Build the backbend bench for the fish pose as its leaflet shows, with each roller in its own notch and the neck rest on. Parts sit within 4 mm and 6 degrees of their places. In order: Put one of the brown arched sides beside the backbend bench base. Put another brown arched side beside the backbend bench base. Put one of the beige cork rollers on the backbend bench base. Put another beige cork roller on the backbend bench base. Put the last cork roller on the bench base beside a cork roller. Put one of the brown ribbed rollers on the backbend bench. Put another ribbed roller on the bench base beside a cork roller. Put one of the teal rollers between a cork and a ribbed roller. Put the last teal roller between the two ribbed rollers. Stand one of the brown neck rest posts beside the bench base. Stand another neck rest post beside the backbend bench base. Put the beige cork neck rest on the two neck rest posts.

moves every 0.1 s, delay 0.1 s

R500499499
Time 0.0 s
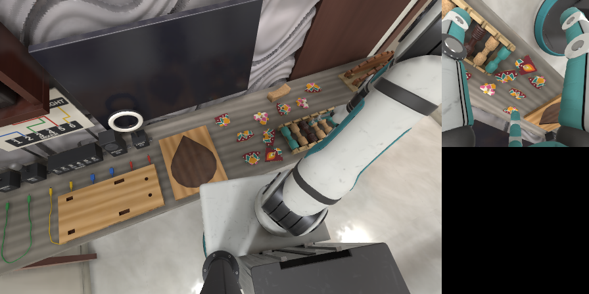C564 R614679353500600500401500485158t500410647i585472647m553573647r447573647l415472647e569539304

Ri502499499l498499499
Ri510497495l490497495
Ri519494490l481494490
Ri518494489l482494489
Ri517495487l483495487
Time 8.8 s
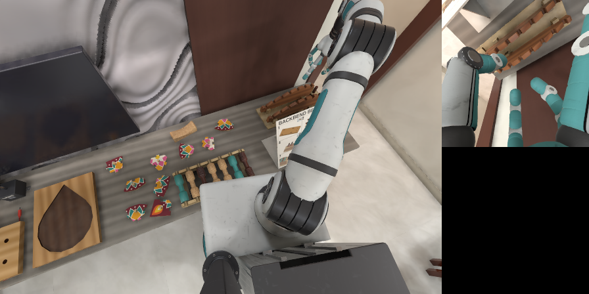C564 R611666430500600499461501592047t500469647i610464632m518526646r482525646l390464632e570573341

R500517498i502499498l498499498e500519500
R500521498e500520501
R499522499i504499496l496499496e500521501
R499519499i504499496l496499496e500520501
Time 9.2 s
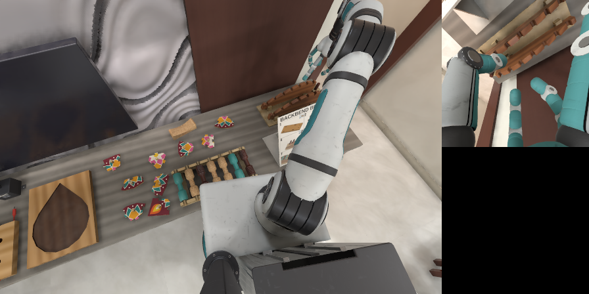C564 R611667430500600499461501592047t500469647i609464632m518526646r482525646l391464632e570572341

R499516499e500519500
R500516499i503499497e500519500
R500515499e500518500
R499515499e500518500
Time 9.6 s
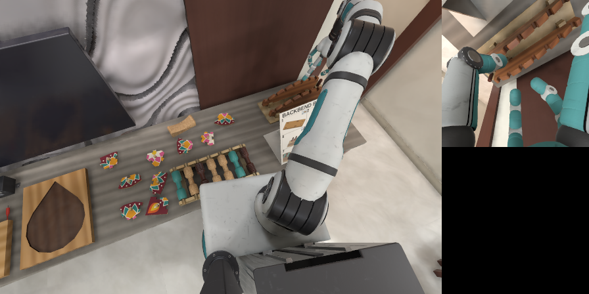C564 R611667430500600499461501592047t500469647i610464632m518526646r482525646l390464632e570573341

R499516498e500519500
R499518498i504499496e500520500
R500517499e500520500
R500518499i503499497e500520501
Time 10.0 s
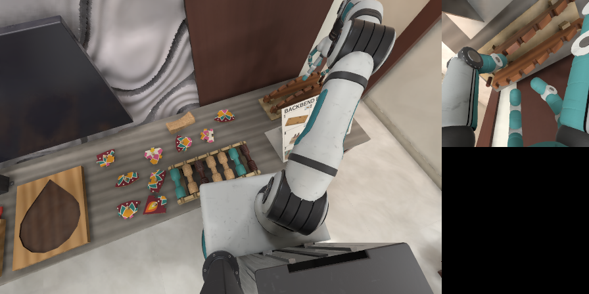C564 R611667430500600499461501592047t500469647i610464632m518526646r482525646l390464632e570572341

R500518499e500520500
R499518499e500520500
R499517499i504499497e500520500
R499517499e500519500
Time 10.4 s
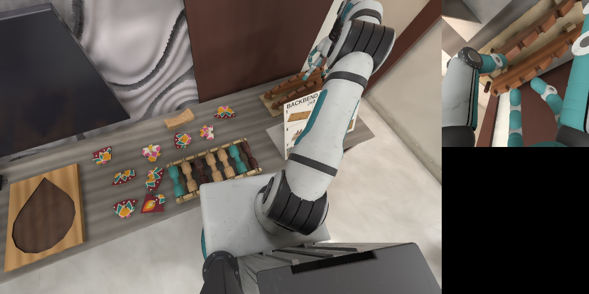C564 R611667430500600499461501592047t500469647i611464631m518526646r482525646l390464632e570573341

R500516499i502500498e500518500
R500515499e500518500
R500515499e500518500
R499516499e500518500
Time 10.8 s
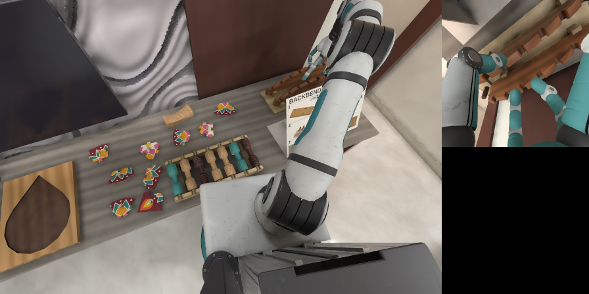C564 R611667430500600499461501592047t500469647i613464629m518526646r482525646l390464632e570573341

R499513498e500517499
R499508498e499514499
R500502499e500508499
hold
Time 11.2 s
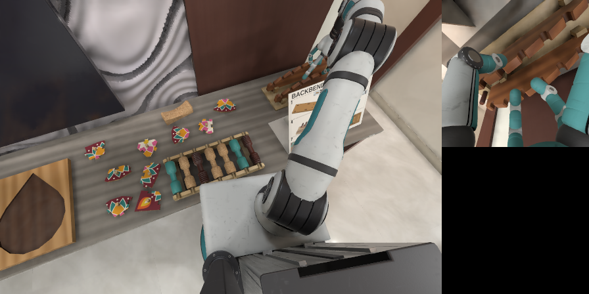C564 R611665430500600499461501592047t500469647i613464629m518526646r482525646l390464632e570572341

hold
hold
hold
R500511501t500502500m499499500r501499500l497499497
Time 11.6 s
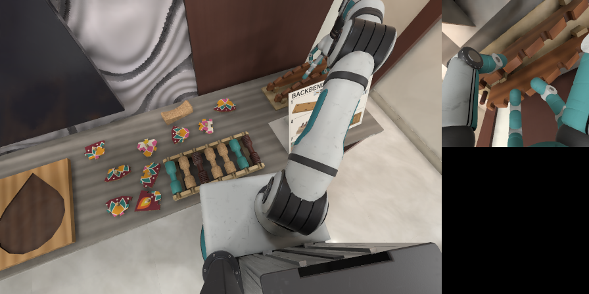C564 R611665430500600499461501592047t500469647i613464629m518526646r482525646l390464632e570573341

R500524502t500505500m498496500r502497500
R500536503501499500500t500505500
R500540502t500505500m498496500r502496500
R500535500t500505500m497497500r502496500
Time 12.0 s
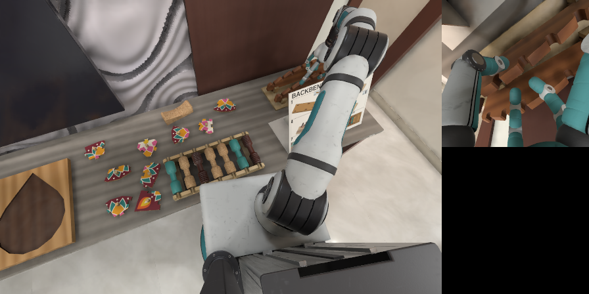C564 R611677431500600500460500592039t500473647i613464629m517522646r483523646l390464632e571578343

R500525499t500505500m497497500r503497500
R500512499t500505500m497497500r503497500
R499503499t500505500m497496500r503497500
Rt500505500m497496500r503496500
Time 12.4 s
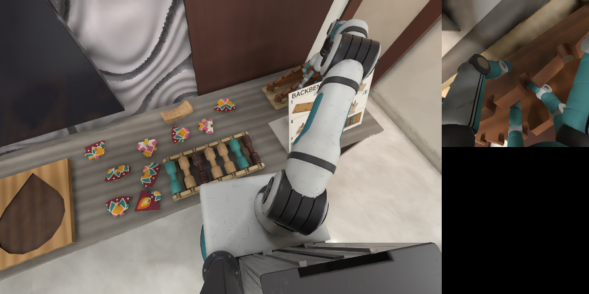C564 R611687431500600500460500592029t500480647i613464629m514519646r486519646l390464632e572584345

Rt500505500m497496500r503496500
Rt500505500m497496500r503496500
Rt500501500m497496500r503496500
Rt500506497i499500501m497496498r503496498
Rt500518489i495501504m491487491r508487491l500501500
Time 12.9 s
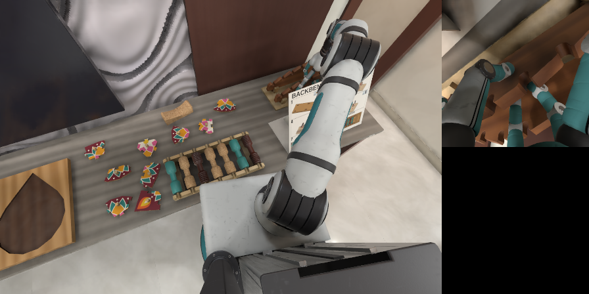C564 R611686431500600500460500592019t500484648i613464629m510515647r490515647l390464632e572584345

Rt500529479i494502505m486479483r513480483l503501503
Rt500531476i494502505m486477481r514478482l505502504
Ri494502505m488477483l505502504
Ri494502505m489477483r511478484l505502504
